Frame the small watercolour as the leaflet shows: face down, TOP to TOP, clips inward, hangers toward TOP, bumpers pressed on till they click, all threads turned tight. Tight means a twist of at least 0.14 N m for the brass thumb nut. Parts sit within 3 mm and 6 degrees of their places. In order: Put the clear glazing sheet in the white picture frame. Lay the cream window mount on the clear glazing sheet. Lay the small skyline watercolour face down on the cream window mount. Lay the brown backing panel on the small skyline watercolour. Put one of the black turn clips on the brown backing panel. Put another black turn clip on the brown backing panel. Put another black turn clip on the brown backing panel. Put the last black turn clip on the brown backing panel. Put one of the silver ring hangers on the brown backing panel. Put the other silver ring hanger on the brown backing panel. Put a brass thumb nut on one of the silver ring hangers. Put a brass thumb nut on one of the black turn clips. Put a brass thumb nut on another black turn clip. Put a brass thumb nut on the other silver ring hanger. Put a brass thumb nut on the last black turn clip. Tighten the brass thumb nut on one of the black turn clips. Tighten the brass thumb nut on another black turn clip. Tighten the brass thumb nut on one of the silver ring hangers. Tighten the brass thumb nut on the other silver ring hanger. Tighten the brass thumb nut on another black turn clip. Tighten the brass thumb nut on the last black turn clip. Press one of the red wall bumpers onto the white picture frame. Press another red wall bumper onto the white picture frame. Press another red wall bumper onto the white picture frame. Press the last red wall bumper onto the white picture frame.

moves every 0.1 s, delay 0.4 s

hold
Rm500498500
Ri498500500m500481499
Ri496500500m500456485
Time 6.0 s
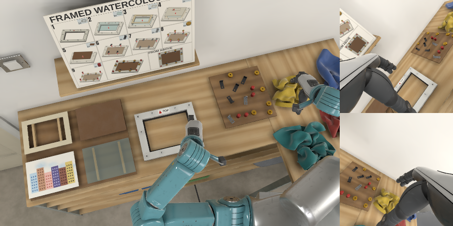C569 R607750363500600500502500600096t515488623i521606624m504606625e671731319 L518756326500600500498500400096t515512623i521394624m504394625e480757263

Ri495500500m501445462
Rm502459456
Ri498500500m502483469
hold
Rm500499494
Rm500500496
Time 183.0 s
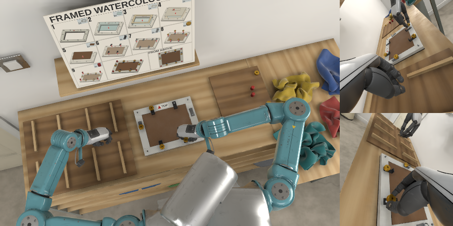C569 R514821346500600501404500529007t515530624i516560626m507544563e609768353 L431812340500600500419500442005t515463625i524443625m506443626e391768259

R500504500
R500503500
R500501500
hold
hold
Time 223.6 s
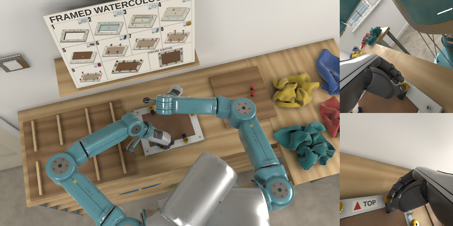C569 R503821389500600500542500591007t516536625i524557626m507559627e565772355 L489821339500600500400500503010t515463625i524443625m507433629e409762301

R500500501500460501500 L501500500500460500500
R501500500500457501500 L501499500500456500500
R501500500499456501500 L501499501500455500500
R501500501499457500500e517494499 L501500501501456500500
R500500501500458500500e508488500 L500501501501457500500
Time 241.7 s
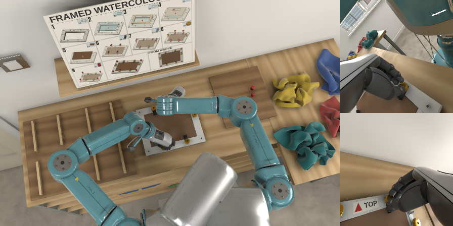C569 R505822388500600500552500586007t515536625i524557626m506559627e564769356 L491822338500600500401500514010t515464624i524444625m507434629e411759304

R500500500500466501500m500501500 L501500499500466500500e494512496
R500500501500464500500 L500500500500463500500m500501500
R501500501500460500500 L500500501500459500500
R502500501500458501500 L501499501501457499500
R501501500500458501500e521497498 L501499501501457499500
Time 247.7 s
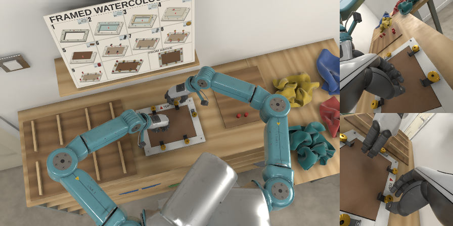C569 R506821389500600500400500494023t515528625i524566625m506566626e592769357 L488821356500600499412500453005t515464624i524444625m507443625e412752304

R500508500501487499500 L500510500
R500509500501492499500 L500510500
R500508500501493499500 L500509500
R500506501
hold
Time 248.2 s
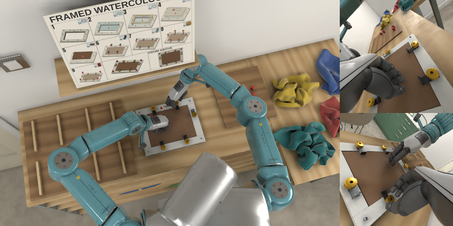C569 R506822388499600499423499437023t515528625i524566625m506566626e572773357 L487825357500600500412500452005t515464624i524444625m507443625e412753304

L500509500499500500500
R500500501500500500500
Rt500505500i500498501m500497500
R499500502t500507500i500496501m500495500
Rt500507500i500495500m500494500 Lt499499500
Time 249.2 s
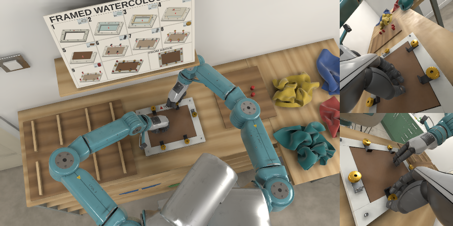C569 R506825388500600500428500431016t516532625i524562626m506563626e566773355 L487826357500600500412500452006t515464624i524444625m507443625e413754305

R499500502500522500500e533501505
R499500502500527500500t501519493i498491497m499489496
R499500501499528501500t502521492i498489496m500488495 Lt499498500
R499500502500529501500t503523491i498489496m500486494
R499500502500529501500t504525490e529494500
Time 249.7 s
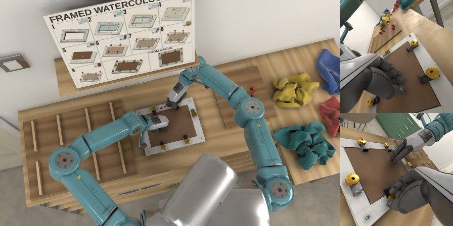C569 R506825388500600500420501440013t516534624i524560626m506563625e570774356 L488826357500600500412500452006t515464624i524444625m507443625e413754305

R500500503500529501500
R500500503500529500500t506525490m498485494
R500500504500529500500
R500500504500527500500
R500500503500517501500t510525490m499485493
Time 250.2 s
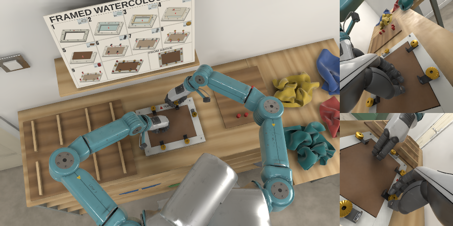C569 R505825388500600500401500486011t513534624i524558625m508563626e588773357 L488826357500600500412500452005t515464625i524444625m507443625e413754305

R500500503500507501500
hold
hold
R500500502500494500500t512525490
R500499502500489500500t510519494i498493498m499488495
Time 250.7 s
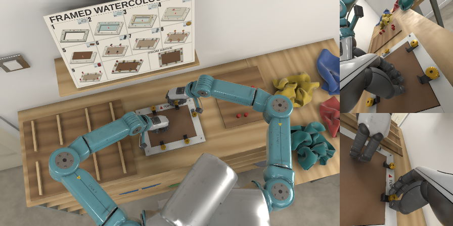C569 R505825388500600500403500526010t510535624i525558625m507563626e595769357 L487826357500600500412500452005t515463625i524444625m507443625e413754305

R500500502500491500500t503507498i499498499m499496498e496499501
Rt499500500i500500499m500501500 Lt499499499
Rt498499500i500501500m500501500
Rt499498500i500501500m501502500
Ri500502500m500502500 L500509499
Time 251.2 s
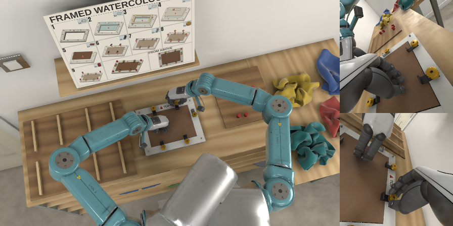C569 R505825388499600500401500517011t512534624i525559625m507563626e595770357 L488826357500600500412500452005t515463625i524444625m507443625e413754305

Rt501494500i500505500m500505500
Rt503495500i500506500m500503499 Lt500499500i500499500
Rt504496500i499506500m500500499 Lt500496499i499501500m499502499
R500501500i499502500 Lt501492498i499503499m499504498
Rm499499500
Rt501500500
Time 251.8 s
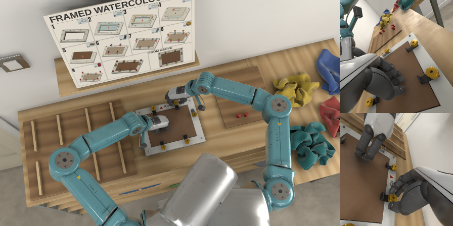C569 R505825388499600500401499515019t510531624i525562625m507567626e594769357 L488826357500600500412500452005t515464624i524444625m507443625e413754305

R500500501t501500500 Lt500502501i501497501m501497502
R500497501
R500494501 L501506500
R500490501 L500495499e500495499
R500488501 L499484499t500501501e500488497
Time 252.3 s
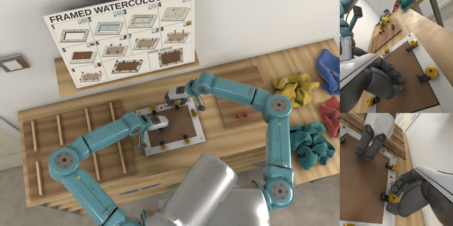C569 R505825388500600500401500515025t514527624i524567625m506567625e594769357 L487826357500600500412500452000t515462623i523446624m506447623e413754305

R500490500 L500483500e498492496
Le499497498
Lt500499499
hold
hold
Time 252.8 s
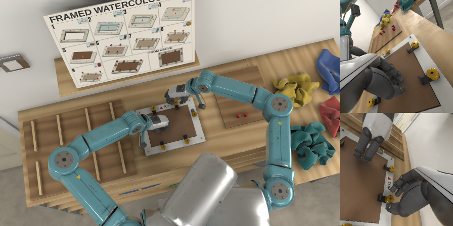C569 R505821388500600500401500515025t515527624i524567625m506567625e595767357 L487823357500600500412500452006t515464625i524443625m507443625e413752304

hold
R499501500 L500500500
hold
hold
hold
R500501500500484499500t500502500i499500500m500499500 L499500500
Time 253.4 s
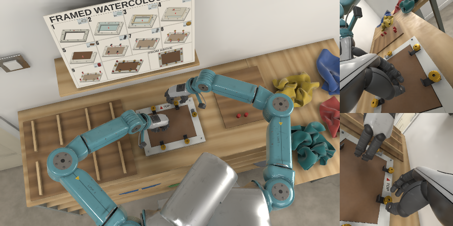C569 R505820388500600500401500515025t515527624i524567625m506567625e595766357 L487821357500600500412500452005t515463624i524443625m507443625e412751304

R500502500500468499500t501506499i499498500m500497499 L499501500500499501500
R499503501500459500500t500502500i499500500m500499500 L499504500
R500503501500457500500t501506499i500497500m500497499 L500507499
R500503500500461500500t500498500i501500500m500500501 L500508499
R499503500501470500500 L500507500
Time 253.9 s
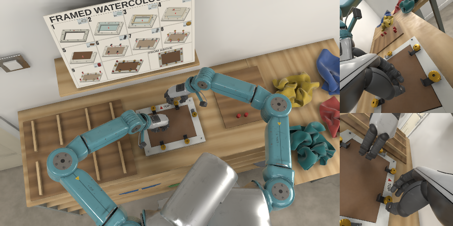C569 R505820388501600500400501500024t515528624i524567625m506567625e593767357 L487821357500600500412500452005t515463624i524443625m507443625e412751304

R499505500501482500500i500501500 L500508500
R500507501501491500500 L500510500
R501509501500495499500 L500511500
R500508500500497499500 L500509500
R499506500
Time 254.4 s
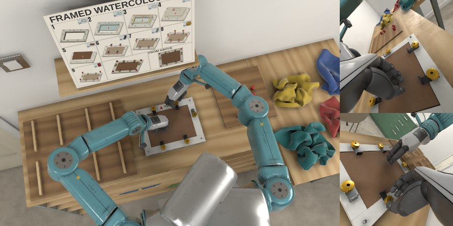C569 R505821388500600500420500440021t515529624i524565625m506565626e574772357 L487824357499600500413500451005t515463624i524443625m507443625e413752304

R500503501500499500500 L499509500t500500501
Li500499501m499498500
R500500501500500500500
Lm500499500
hold
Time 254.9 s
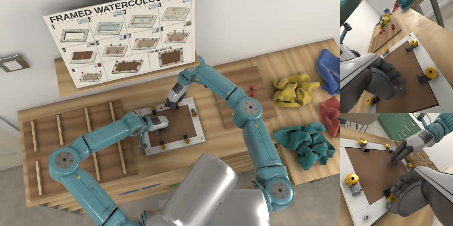C569 R505825388500600500425500434022t515528624i524566625m506565626e568773356 L487826357500600500413500451005t515464624i524444625m507444625e413753305

Lm500501500
Li500498500
R500501502 Lt499500500
R499501503
hold
R500500501
hold
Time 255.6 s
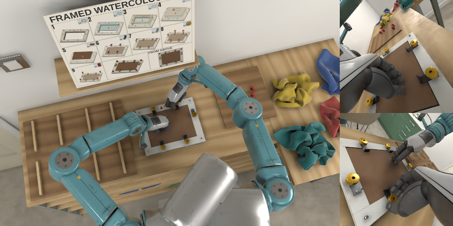C569 R505825388500600500425500434022t515528624i524566625m506565626e568773356 L487826357499600500413500451005t515463625i524444625m506443625e413753305

hold
Rt500504500i500496500m500494499 Li500499501
R500501501500501500500
Ri500496500m500494499
Rt500498500i500496500m500501500
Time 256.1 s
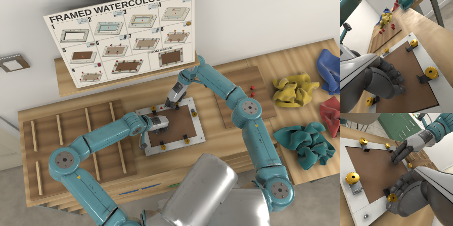C569 R505825389500600500425500434022t515528624i524566625m506565626e568773356 L487826357499600500413499451005t515463624i524443625m506443625e413753305

R500501501500501500500t500503499i500498499m500498499
R500501501500503500500t501513496i499495498m500493497 Li501498500
R500501502500510500500t502517495i498493497m500491496
R500500501500518500500e528499505
R500500501500523500500
